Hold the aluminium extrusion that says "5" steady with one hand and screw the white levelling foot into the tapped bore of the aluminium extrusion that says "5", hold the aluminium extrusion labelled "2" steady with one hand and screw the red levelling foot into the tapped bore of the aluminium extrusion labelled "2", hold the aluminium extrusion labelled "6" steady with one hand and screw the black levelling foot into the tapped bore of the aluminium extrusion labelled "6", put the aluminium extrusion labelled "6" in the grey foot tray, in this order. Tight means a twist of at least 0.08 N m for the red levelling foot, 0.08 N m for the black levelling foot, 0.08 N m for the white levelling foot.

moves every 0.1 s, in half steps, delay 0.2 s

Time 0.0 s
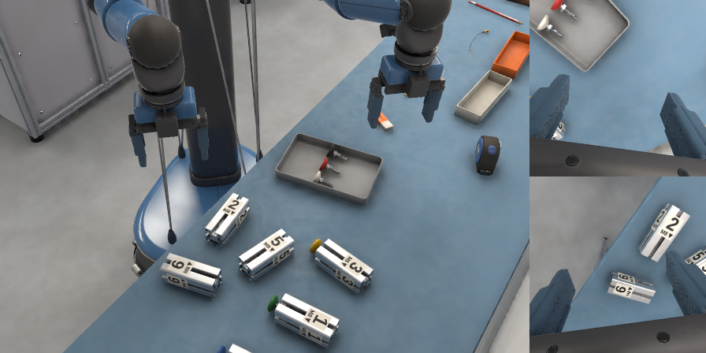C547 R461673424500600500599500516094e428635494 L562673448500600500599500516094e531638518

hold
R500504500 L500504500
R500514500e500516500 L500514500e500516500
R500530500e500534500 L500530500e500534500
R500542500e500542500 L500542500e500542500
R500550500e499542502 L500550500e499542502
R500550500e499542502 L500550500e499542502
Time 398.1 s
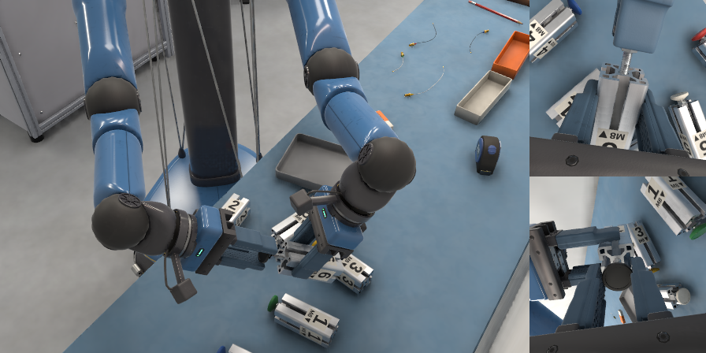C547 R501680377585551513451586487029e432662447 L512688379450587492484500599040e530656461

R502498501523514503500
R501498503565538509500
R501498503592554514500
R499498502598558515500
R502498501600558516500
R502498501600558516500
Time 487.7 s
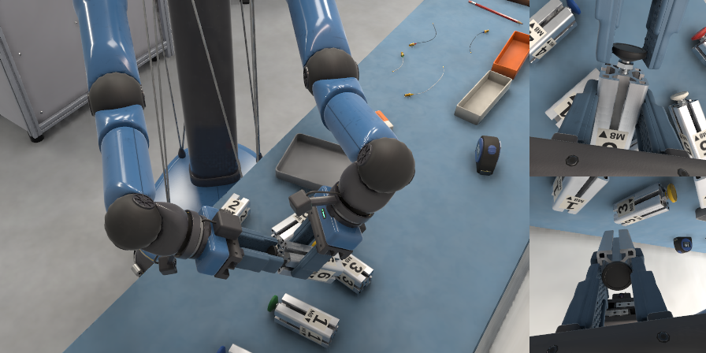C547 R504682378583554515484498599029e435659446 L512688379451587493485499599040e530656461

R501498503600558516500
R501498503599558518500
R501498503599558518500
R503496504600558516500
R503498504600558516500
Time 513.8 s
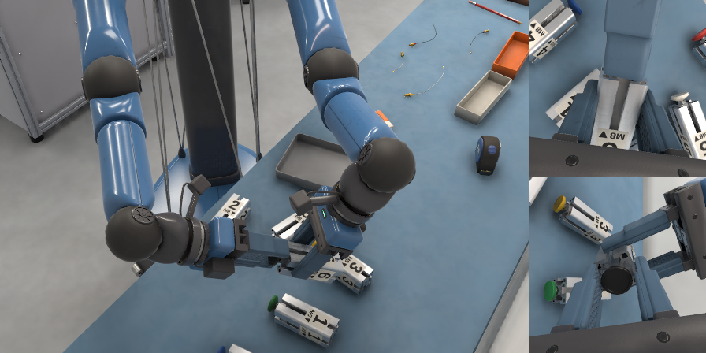C547 R506682379585549520551414494035e435649444 L512688379451587492484500599040e530656461

R498502499402442485500
R500500500404442486500
R500498500404442486500
R500500500403440483500
R500498500403440483500
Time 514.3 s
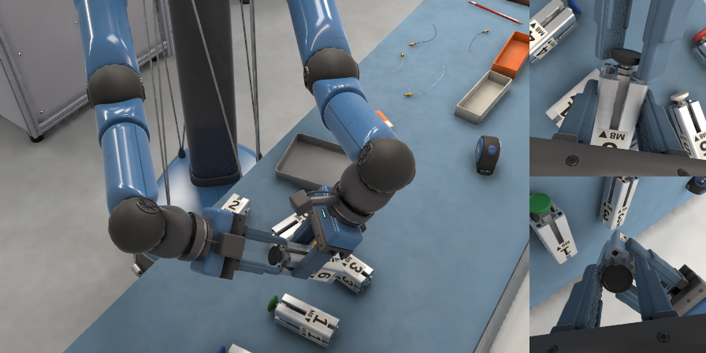C547 R505682379581556517516451586035e436655446 L512688379451587492484500599040e530656461

R500500500402442485500
R501500498402442485500
R501498498403440483500
R500498500405442484500
R500498500403442483500
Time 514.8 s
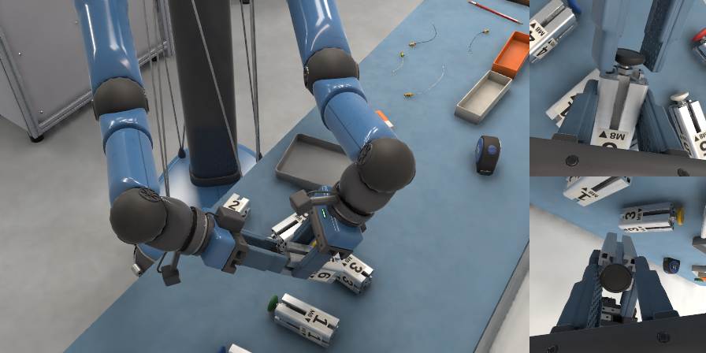C547 R505682378582556510462541583035e435664448 L512688379451587492484500599040e530656461

R500496500403442483500
R500498500425456488500
R500498500464478495500
hold
R499498502
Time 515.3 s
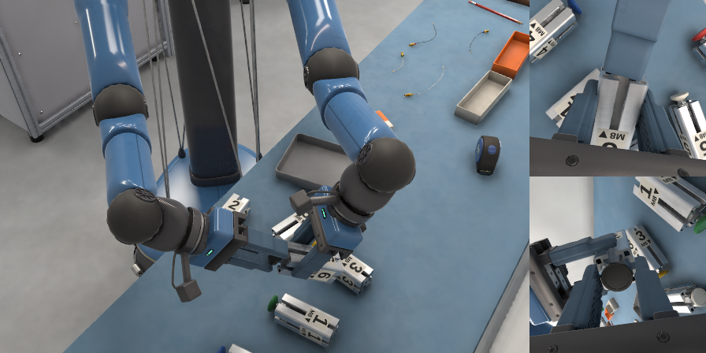C547 R505682378585552507448586498035e434668449 L512688379451587492484500599040e530656461

hold
hold
R502498501500500500491
hold
hold
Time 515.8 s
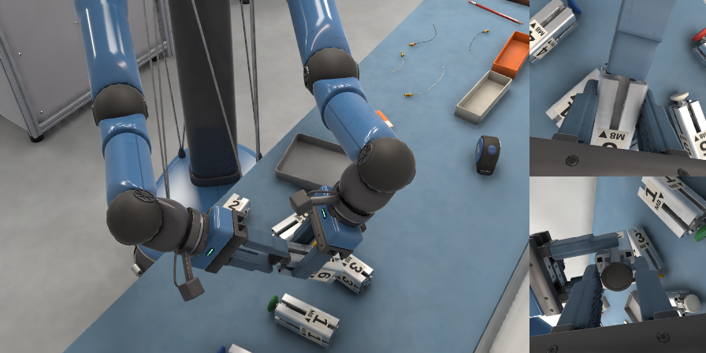C547 R505682378585552507449586493035e434668449 L512688379451587492484500599040e530656461

R499500502
hold
hold
R499498502523514503500
R499500502562538510500
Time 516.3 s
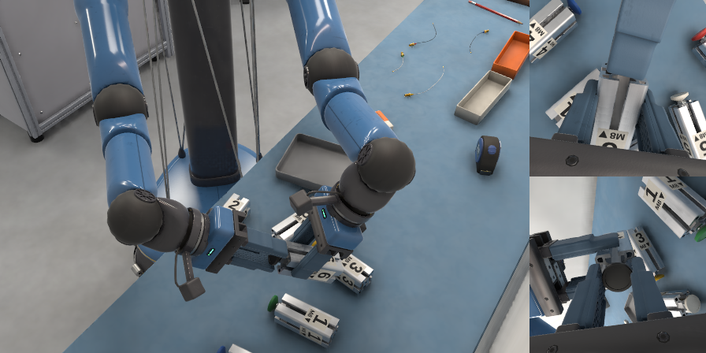C547 R506682378585552507449586493029e434668449 L512688379451587492484500599040e530656461

R499500502589552515500
R499500502597556517500
R498500504599558518500
R498500504600558516500
R498500504600558516500
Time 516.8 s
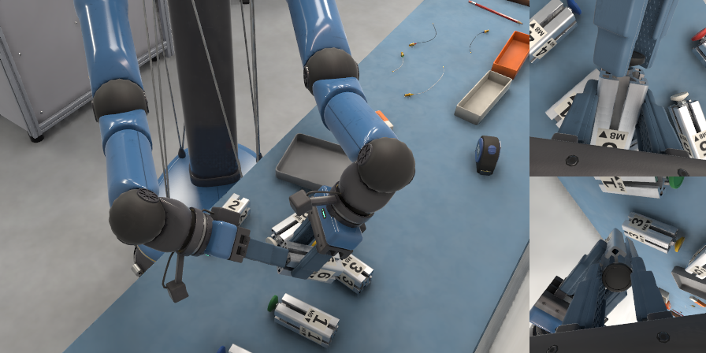C547 R505682378583555510453558567029e435664448 L512688379451587493484499599040e530656461

R498498504599558518500
R500498504599558518500
R500498504597558517500
R500498504600558516500
R501498503600558516500
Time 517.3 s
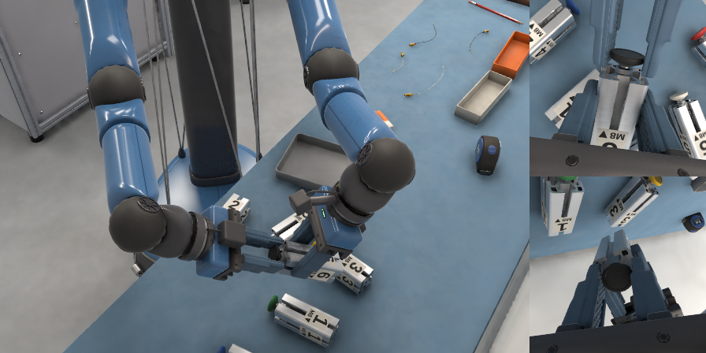C547 R505682378582555517496477597029e436655446 L512688380450587493485499599040e530656461

R501496503595556516500e497472496
R500496504591554516500e499500497
R501498503589552515500e498510499
R501498503589550515500e495520504
R501498503589552515500
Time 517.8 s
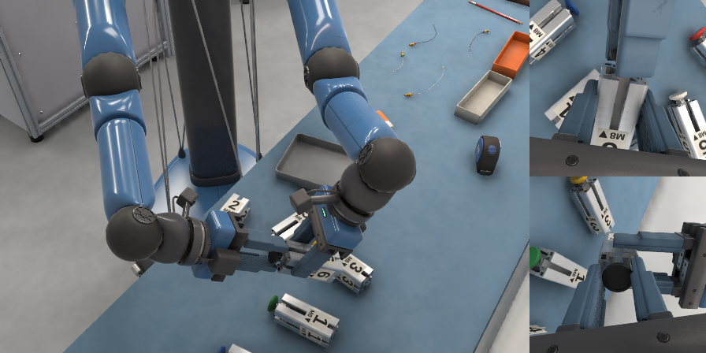C547 R506682379585549520546414521029e435647444 L512687380450586493485499599040e530656461

R502496501591554516500
R502496501594554515500
R500496500595554514500
R500498500592554514500
R500498500562538510500
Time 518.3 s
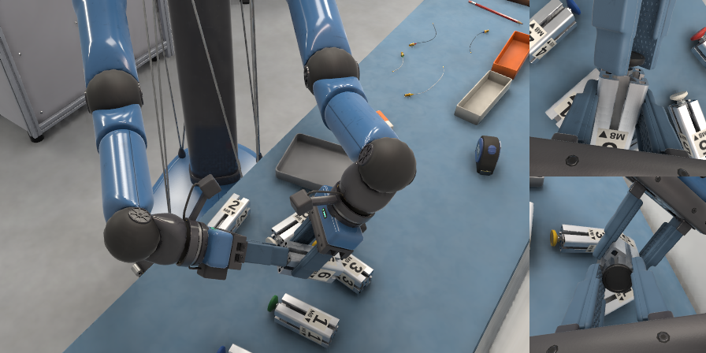C547 R506682379587546517545438436030e434657446 L512688379450587493485499599040e530656460

R500498500526516502500
hold
R499500502
hold
hold
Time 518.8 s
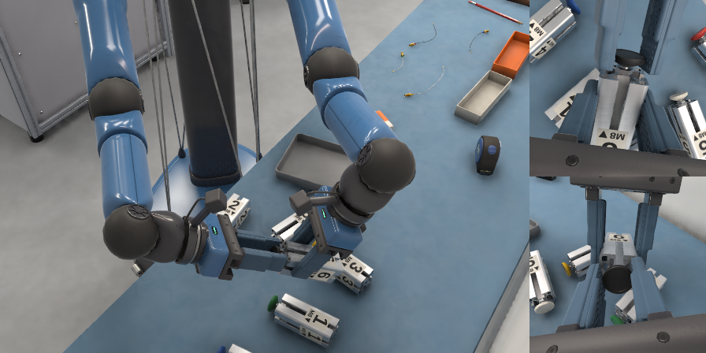C547 R506681378589544514526478406029e434663447 L512688379451587493484499599040e530656460

R499498502500500500493
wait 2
R499500502502500501504
hold
R500498500519510503500
R500498500539522507500
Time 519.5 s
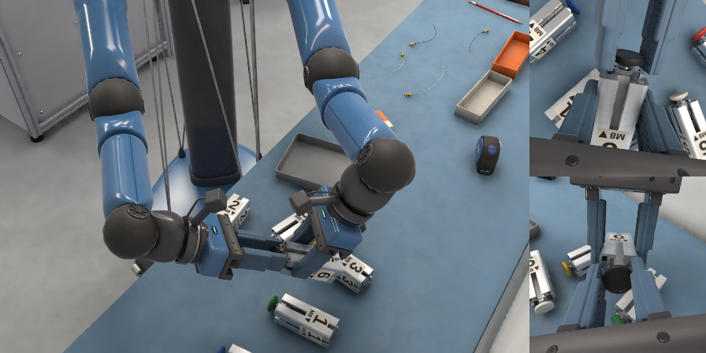C547 R506682378589544514526478406029e434663447 L512688379450587493484499599040e530656461

R500498500552530509500
R500500500553532510500 L500498500496498498500
R500500500554532508500
R500498500553532507500
R500500500536522505500 L499498497497498501500
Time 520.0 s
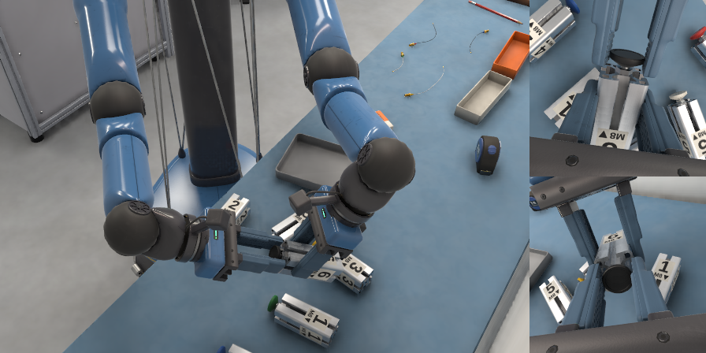C547 R506682378588545512508511401029e434665448 L512688380451587493485499599040e530656460

L501496498
R499500502
R499500502502500501500
hold
hold
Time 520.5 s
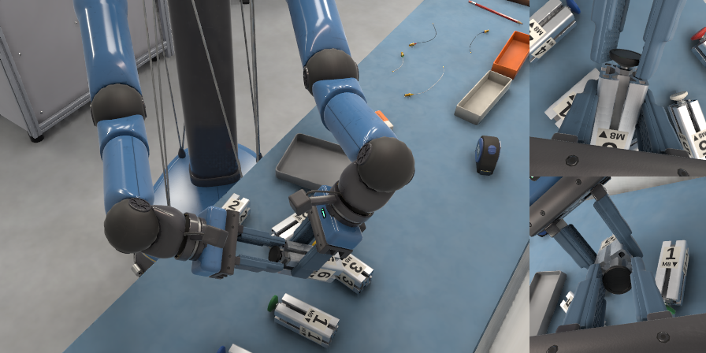C547 R506682378589545510492536407029e433667449 L512688380451587493484499599040e530657461

hold
R499496502 L501492498
R499488502e500488500 L501484498e501482498
R499478502e500476500 L501474498e500472500
R498468504e500468500 L500464500e500468500
R498462504e500464500 L500458500e500462500
